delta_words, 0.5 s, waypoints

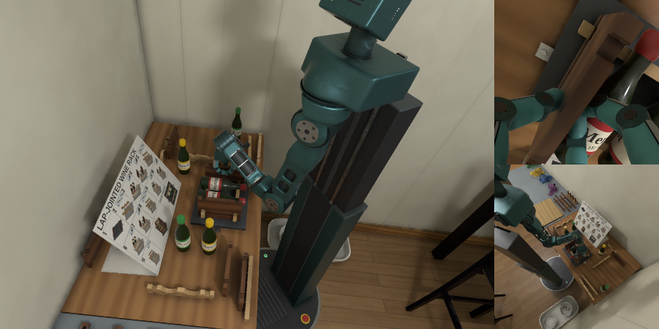R -2 911 858, 1 100 2, -7 2 -100, 6, tips 0 -21 153, 5 3 151, -6 3 149. Base. Camera 1026, 7 71 70, 100 -10 0

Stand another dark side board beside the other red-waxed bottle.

R down 6 open 15t500521490i478487483m519489486 B500500500
